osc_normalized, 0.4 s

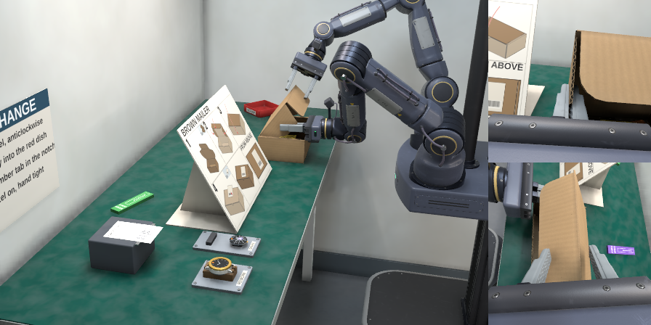R 523 -60 193, 28 59 -75, 92 6 38, 57. L 537 90 116, 100 3 -5, 3 -100 0, 2. Base. Camera 201 1908 766, 23 -89 -39, -97 -25 0

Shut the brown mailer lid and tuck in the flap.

[0.095, 0.004, -0.073, -0.029, 0.430, 0.004, -0.05, 0.000, 0.002, 0.000, 0.000, 0.000, 0.000, 1.00, 0.000, 0.000, 0.000]
